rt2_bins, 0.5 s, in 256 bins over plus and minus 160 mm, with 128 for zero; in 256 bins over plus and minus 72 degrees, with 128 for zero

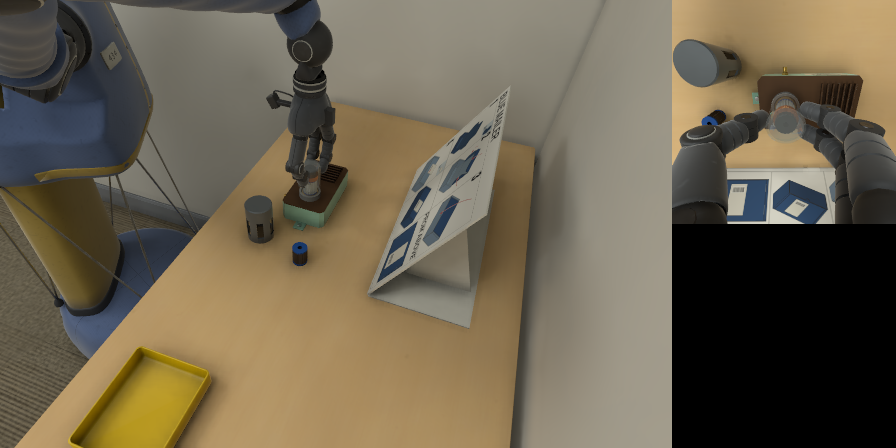R 584 -364 114, 0 0 -100, 52 86 0, 36, tips 0 -30 176, 15 29 178, -15 29 177. Base. Camera 524 -1115 686, 12 71 -69, 99 -12 5

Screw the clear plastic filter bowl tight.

0 127 130 128 128 128 61 221 128 128 128 128 128 128 128 128 128 128 128 128
